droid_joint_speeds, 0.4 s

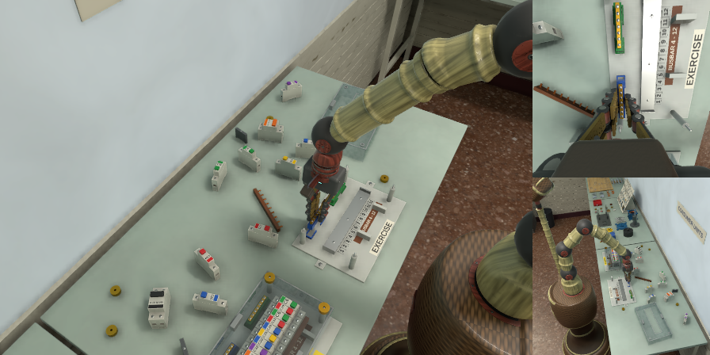R joints 9 4 35 105 0 36 93, 500 -70 66, 1 0 -100, -98 21 -1, 13. Torso joints 243. Base. Camera 390 632 975, 23 -63 -74, -94 -34 0

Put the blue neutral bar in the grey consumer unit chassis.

[0.00, 0.08, 0.06, -0.02, 0.00, -0.12, 0.00, 1.00, 0.000, 0.000, 0.000, 0.000]
